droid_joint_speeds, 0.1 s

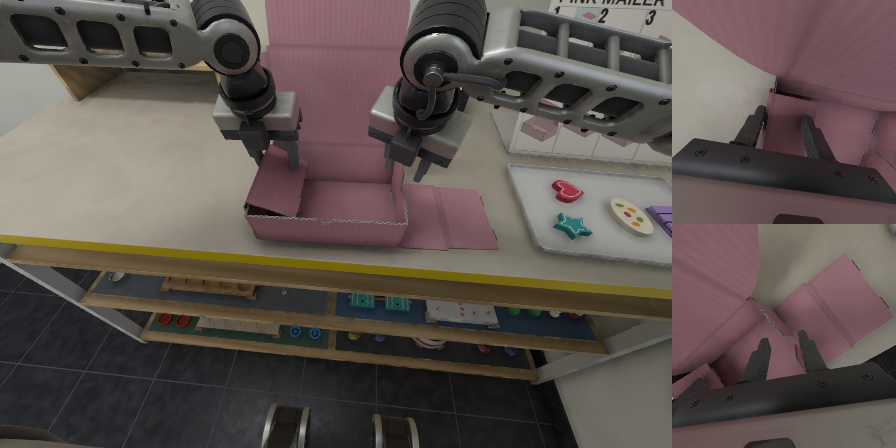R joints 88 26 -81 107 -111 97 -77, 470 -71 97, 37 -5 -93, -41 -90 -11, 39. L joints 109 37 -111 102 91 -69 64, 499 143 76, 26 -5 -96, -1 -100 5, 50. Torso joints 351. Base. Head 5 50. Camera 117 7 369, 64 6 -77, 9 -100 0

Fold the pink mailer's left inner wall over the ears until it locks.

[-0.02, -0.06, 0.17, -0.24, 0.31, 0.19, 0.52, 0.55, 0.00, -0.01, 0.00, 0.00, 0.00, 0.00, 0.00, 0.54, 0.000, 0.000, 0.000, 0.00, 0.00, 0.00]
